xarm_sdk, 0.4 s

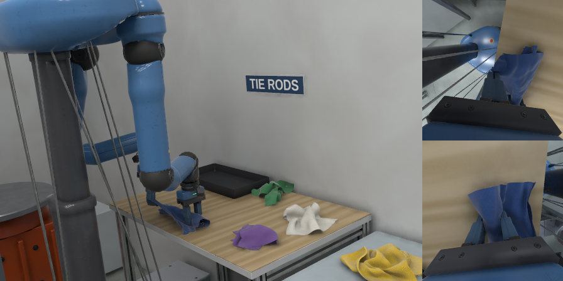R 309 -28 875, 0 0 -100, -100 1 0, 35. L 215 98 967, -16 -1 -99, 99 -2 -16, 2. Base. Camera -632 -1452 1544, 58 78 -22, 79 -61 -9
right.set_servo_cartesian([308.6, -28.3, 874.8, 179.8, 0.1, -90.5])
right.set_gripper_position(314)
left.set_servo_cartesian([214.7, 98.2, 966.7, -171.0, 0.5, 89.2])
left.set_gripper_position(18)
base.move(0.0, 0.0, 0.0)

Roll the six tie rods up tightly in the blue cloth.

right.set_servo_cartesian([308.7, -29.1, 873.0, 180.0, -0.1, -90.4])
right.set_gripper_position(272)
left.set_servo_cartesian([212.8, 99.3, 967.0, -170.0, 0.3, 88.7])
left.set_gripper_position(31)
